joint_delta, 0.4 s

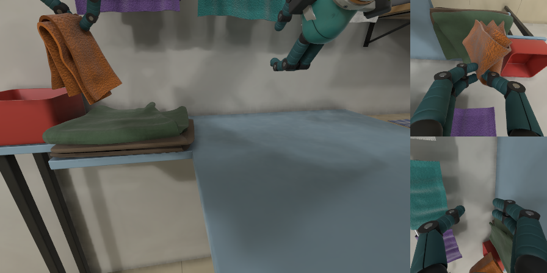R joints 63 68 -38 138 13 -85 -105, 564 -215 1004, 94 -2 -34, -34 0 -94, 50, tips 0 -34 145, 12 33 146, -12 33 147. L joints 101 55 -47 98 69 -100 -31, 606 145 1041, 46 -1 -89, 0 100 -1, 3, tips 0 12 144, 12 -9 145, -12 -7 146. Torso joints 414. Base. Head -8 23. Camera 192 -14 980, 91 -14 -39, -15 -99 0

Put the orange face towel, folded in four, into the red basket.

R499501501500500501501501t500500500i500500500m500500500 L501499499500500499501497t500474485i500520490m500522489 B500554500
